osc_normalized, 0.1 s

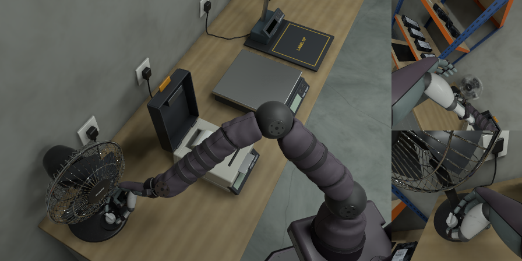R 746 -386 57, 69 41 -60, 51 -86 0, 24, tips 15 13 140, 15 71 141, 7 35 79, -9 32 70, -22 31 63. L 468 76 490, 17 -97 -15, -97 -19 14, 114, tips 15 24 137, 21 -109 141, 4 -109 141, -13 -110 136, -28 -111 118. Camera 614 104 1136, -16 -56 -81, -96 27 1

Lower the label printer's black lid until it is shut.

[-0.114, -0.035, 0.066, -0.026, 0.027, -0.029, 0.50, -0.001, -0.029, -0.002, 0.000, 0.028, 0.000, 0.000, 0.000, 0.000, 0.000, 0.000, 0.000, 0.000, 0.000, 0.000, -0.003, -0.001, 0.001, 0.000, 0.000, 0.000, -1.00, 0.000, 0.000, 0.000, 0.000, 0.000, 0.000, 0.000, 0.000, 0.000, 0.000, 0.000, 0.000, 0.000, 0.000, 0.000]
